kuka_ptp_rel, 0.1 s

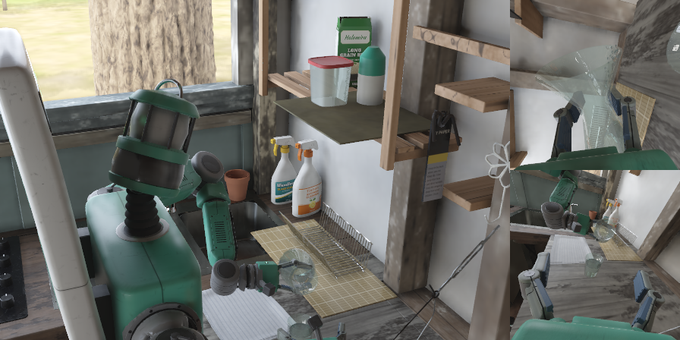R joints 90 58 60 134 93 -12 -24, 379 -76 191, 25 95 -17, 97 -26 0, 116. L joints 88 39 50 134 -29 87 49, 492 158 160, 97 -25 -8, -17 -35 -92, 37. Torso joints 473. Base. Camera -143 -1010 1030, 35 85 -39, 92 -39 0

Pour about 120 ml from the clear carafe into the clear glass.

R: PTP_REL {A1 -0.03, A2 -0.01, A3 0.00, A4 -0.02, A5 -0.09, A6 -0.01, A7 0.06}
L: PTP_REL {A1 0.23, A2 2.20, A3 1.95, A4 0.99, A5 1.30, A6 -2.58, A7 1.44}
L: GRIP(1.0)
